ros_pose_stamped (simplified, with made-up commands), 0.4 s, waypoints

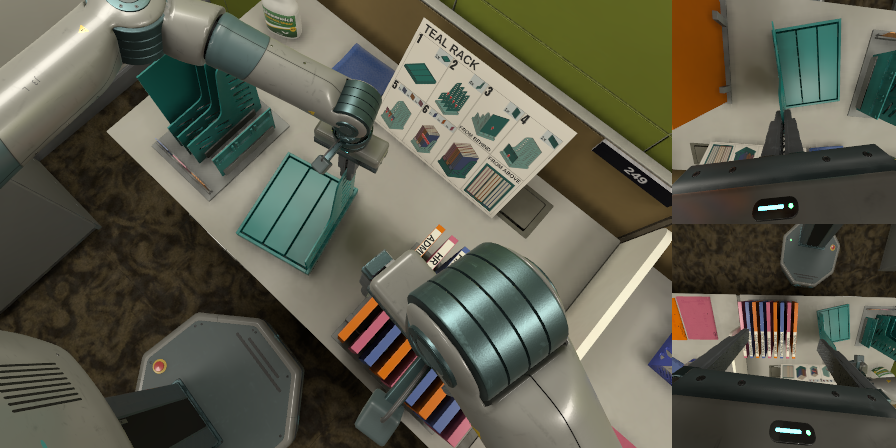R 490 -181 608, 0 0 -100, 0 100 0, 128. L 661 122 247, -1 1 -100, -36 93 1, 3. Camera 413 -141 1139, 17 21 -96, 77 -63 0
right_pose: {position: {x: 0.4899, y: -0.1810, z: 0.6083}, orientation: {x: 0.000, y: -1.000, z: 0.000, w: 0.001}}
right_gripper: {position: 0.1280}
left_pose: {position: {x: 0.6605, y: 0.1221, z: 0.2469}, orientation: {x: 0.183, y: -0.983, z: -0.006, w: 0.004}}
left_gripper: {position: 0.0032}

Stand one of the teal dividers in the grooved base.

right_pose: {position: {x: 0.4907, y: -0.1811, z: 0.6081}, orientation: {x: 0.000, y: -1.000, z: 0.000, w: 0.001}}
left_pose: {position: {x: 0.6609, y: 0.1223, z: 0.2449}, orientation: {x: 0.183, y: -0.983, z: -0.006, w: 0.004}}
left_gripper: {position: 0.0285}
